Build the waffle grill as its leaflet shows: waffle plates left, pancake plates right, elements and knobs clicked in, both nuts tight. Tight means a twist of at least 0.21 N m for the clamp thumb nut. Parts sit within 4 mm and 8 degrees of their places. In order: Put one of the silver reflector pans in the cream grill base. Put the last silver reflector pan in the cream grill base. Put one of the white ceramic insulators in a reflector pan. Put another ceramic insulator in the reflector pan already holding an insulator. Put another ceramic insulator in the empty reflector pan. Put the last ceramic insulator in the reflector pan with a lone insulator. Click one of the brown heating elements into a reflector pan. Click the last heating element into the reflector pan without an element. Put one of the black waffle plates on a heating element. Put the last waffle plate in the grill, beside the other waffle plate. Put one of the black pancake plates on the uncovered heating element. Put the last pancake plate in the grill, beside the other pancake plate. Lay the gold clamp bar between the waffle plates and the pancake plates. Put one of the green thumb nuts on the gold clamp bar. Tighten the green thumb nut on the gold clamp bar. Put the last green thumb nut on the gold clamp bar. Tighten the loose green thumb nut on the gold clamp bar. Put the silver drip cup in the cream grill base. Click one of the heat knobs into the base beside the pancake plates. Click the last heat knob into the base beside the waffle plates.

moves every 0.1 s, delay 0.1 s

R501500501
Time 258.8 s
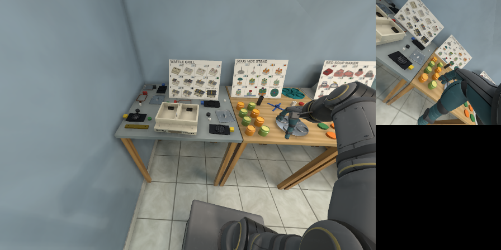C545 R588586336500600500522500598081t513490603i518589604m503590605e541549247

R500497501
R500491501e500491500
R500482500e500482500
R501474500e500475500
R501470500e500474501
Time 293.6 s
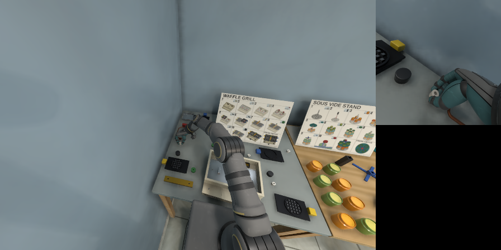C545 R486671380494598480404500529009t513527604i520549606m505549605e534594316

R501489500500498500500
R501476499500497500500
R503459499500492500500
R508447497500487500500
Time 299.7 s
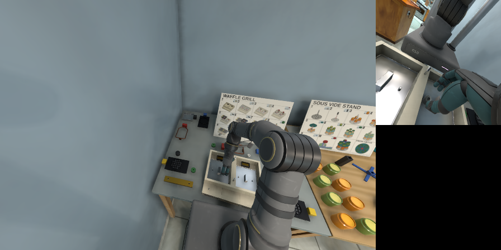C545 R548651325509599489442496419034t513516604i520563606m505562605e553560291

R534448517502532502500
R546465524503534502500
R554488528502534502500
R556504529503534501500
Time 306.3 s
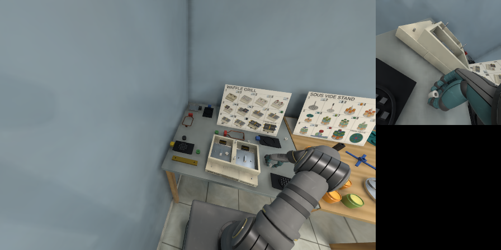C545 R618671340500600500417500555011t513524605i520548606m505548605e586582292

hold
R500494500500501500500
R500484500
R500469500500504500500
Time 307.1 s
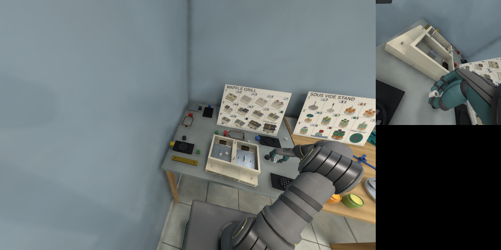C545 R618654340501600500423500563010t512525604i520548606m505549605e582574288

R500424500500520500500t501510498
R499424501500521500500i499494498
R497424503500523500500m499496499
R490429509500524501500
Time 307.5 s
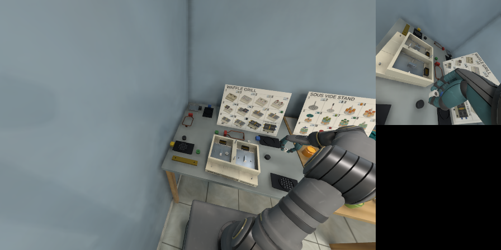C545 R618627340501600500440500580010t512526605i521548606m506549605e573562281

R478437518500524501500
R466459527500525500500
R455488536500525500500
R448515539500526500500
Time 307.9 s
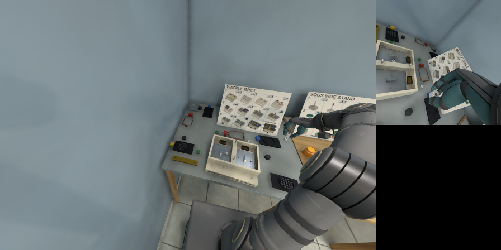C545 R609607347500600500467500594010t512526605i521547606m505549605e563554275

R445532538500526500500
R444539532500526500500
R442542525500525500500
R445538517501523500500
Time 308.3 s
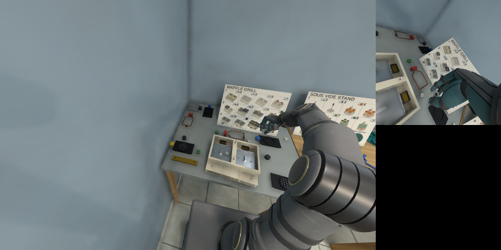C545 R590618359500600499498501600010t512526605i521547606m505549605e553551271

R453531510501518500500
R463524505501514500500t503509497m500496498
R468521503500512500500
R471518501500511500500
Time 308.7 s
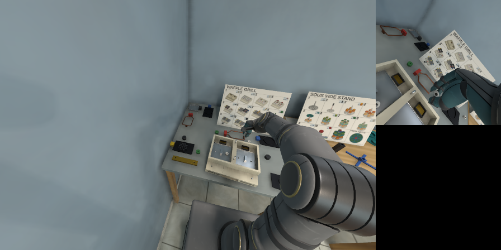C545 R574629363500600500520500598010t512526605i521547606m505549605e548550270

R473516500500510500500
R477514498500508500500
R479513498500507500500t501508498m500497499
R480513498500507500500t501507499i498495499m500498499
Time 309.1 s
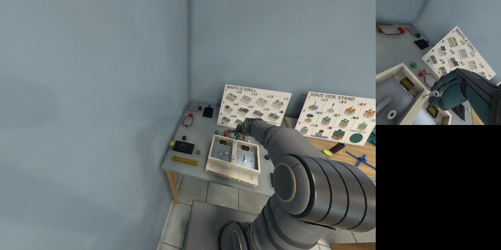C545 R565634363500600500531500595010t513526604i521548606m505549605e545550270

R479513498500507501500
R477514497500508501500
R474515496500509500500t500507498i499495498
R471517495500509500500
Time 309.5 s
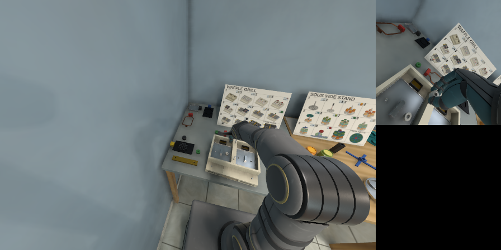C545 R557639362500600500539500592010t513525605i520548606m505549605e543550271

R470518496500509500500
R470522495500509500500
R468527496500510500500t501508498
R473530496500509500500e475509517
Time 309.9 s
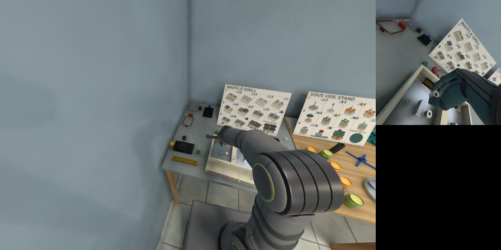C545 R546646360500600500549500587010t512525605i521548606m505549605e538551273

R482529497500506501500m500497499
R492522499t502509497i499495498
hold
R500504500500501500500i498494498
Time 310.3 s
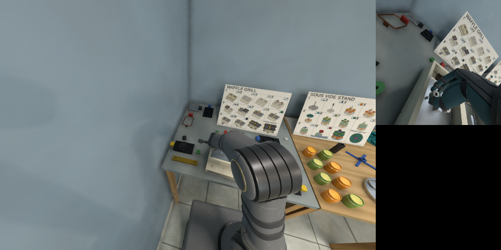C545 R540656359500600500555500584010t512526604i521548606m505549605e531554279

Rt501509498m500496498
hold
R501500500
hold
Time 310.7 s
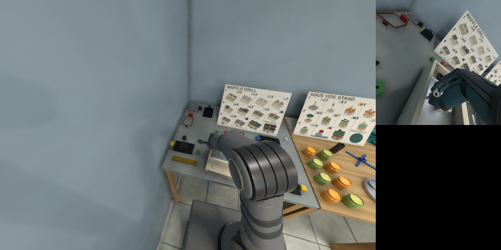C545 R540656359500600500555500583010t512526605i520548606m505549605e530555280

R502501501501500500500
R502504501502500500500
R502507501
R501509500
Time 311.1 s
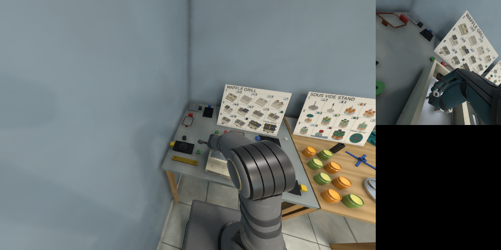C545 R540657360500600501555499583010t512526605i520548606m505549605e529555280

R501509500
R501507500
R501504500
hold
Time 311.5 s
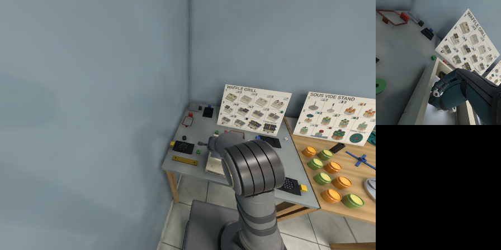C545 R540660359500600501555499583010t512526605i520548606m505549605e527556281

hold
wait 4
R502500500
hold
hold
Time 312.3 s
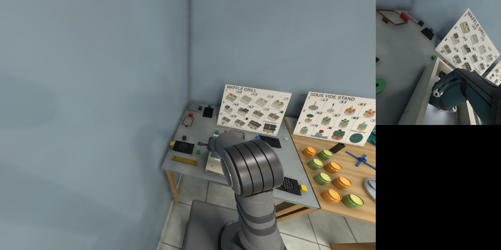C545 R540660359500600501555499583010t512526605i520548606m505549605e527556282

hold
R501503500
R501506500500500499500
R501506500
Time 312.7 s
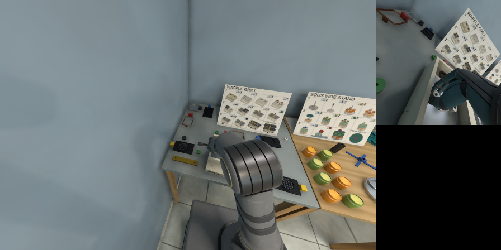C545 R540661359500600501555499583010t512526605i520548606m505549605e527556282

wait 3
Rt500505499i500497499m500499499
Rt499500500i500499500m500499500
Rt500499500i500501500m500501500
Rt500498500i499502500m500502500
Rt501498500i499503500m500503500
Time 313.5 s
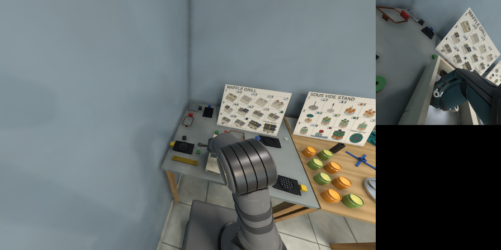C545 R540662359501600501555498583012t512525605i521548606m505549605e525557283

Rt501497500i500503500m500503500
Rt501492499i500511499m500508500
Rt501488499i500512499m500510500
Rt500491499m500509500
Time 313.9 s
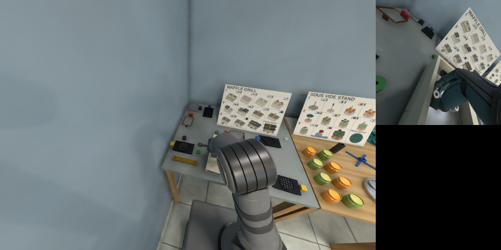C545 R540662359501600501555498583020t513521605i520553606m505554605e525557283

Rt500498500
Rt500502500
hold
R501495500
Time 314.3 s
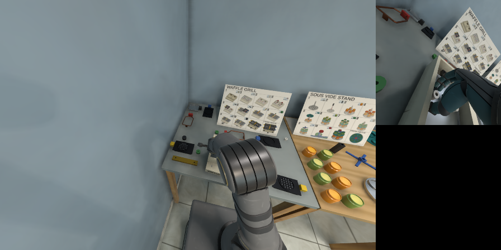C545 R540662359501600501555498583036t513514604i520563605m505563605e525557283

R501485500
R503472501500499500500
R506459503500496500500
R513456505500494500500
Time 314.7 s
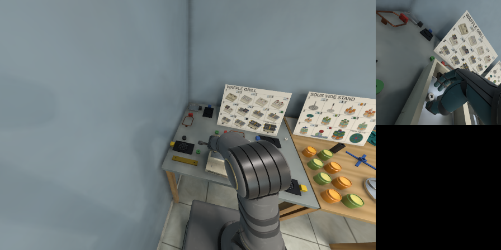C545 R541656359501600502555498584035t513515604i520563605m505563605e528555280

R520461508500493500500
R526470510500494500500
R528474511500494500500
R530479512499493500500
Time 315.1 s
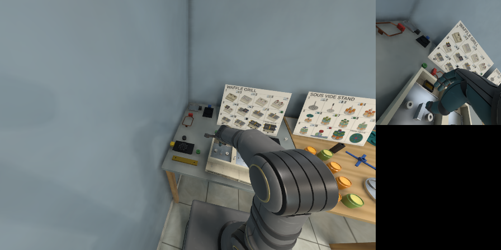C545 R547643362501600502548498588035t513515604i520563605m505563605e537551274

R532484513499493500500
R535490514499492500500
R536492514500492500500
R537494514500492500500
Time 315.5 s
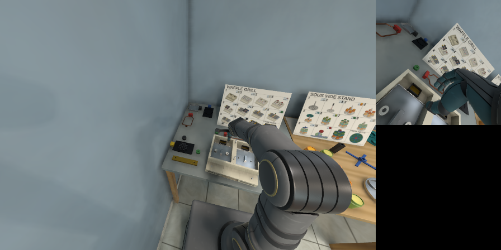C545 R559637367501600501540499592035t513515604i520563605m505563605e541551274

R537496514500492500500
R537499515500492500500
R538500515500492500500
R544503517500491500500
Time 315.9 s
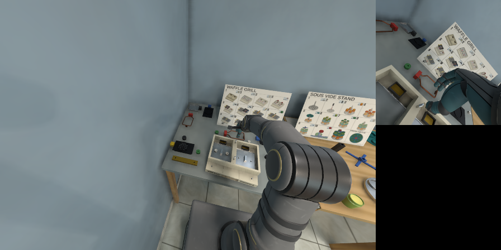C545 R570636371500600501533499595035t513515604i520563605m505563605e547553278

R555508521500488500500
R562518524500486501500
R562530524500486501500
R549540519500488500500
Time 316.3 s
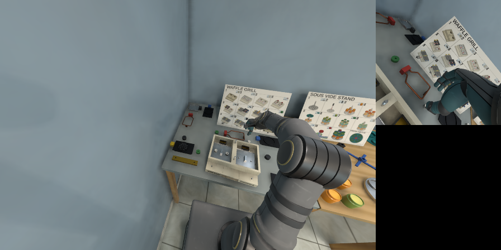C545 R590640379500600500518500598035t513515604i520563605m505563605e559558286

R533546512500491500500
R517543506501494500500
R507536503501496500500
R502524501
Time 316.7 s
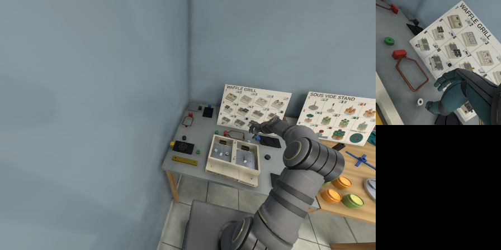C545 R601655383499600500507500600035t513515604i520563605m505563605e574571293

hold
hold
hold
hold
R500500500
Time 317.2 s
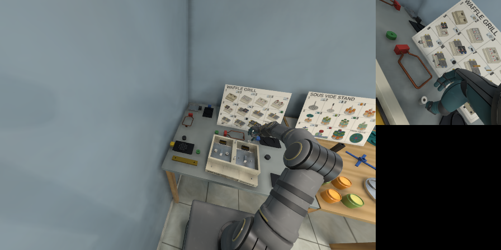C545 R601659383500600500506500600035t513515604i520563605m505563605e576574294

R499500500
hold
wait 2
R501511498
R501521496
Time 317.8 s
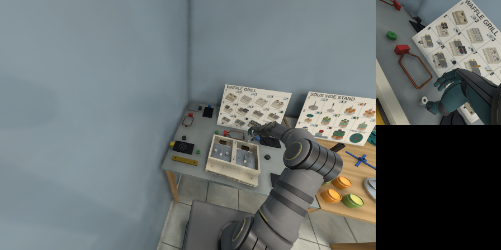C545 R601660384500600500506500600035t513515604i520563605m505563605e576574294

R501527496
R501523498
R501518500
R501513500500500499500
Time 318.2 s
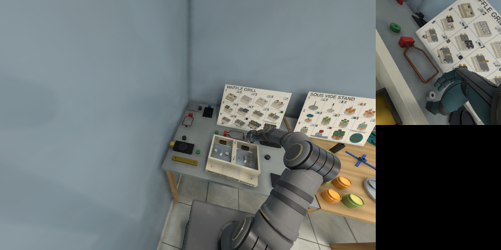C545 R601668382500600500506500600035t513515604i520563605m505563605e579577295

R500508500
hold
hold
R500500500
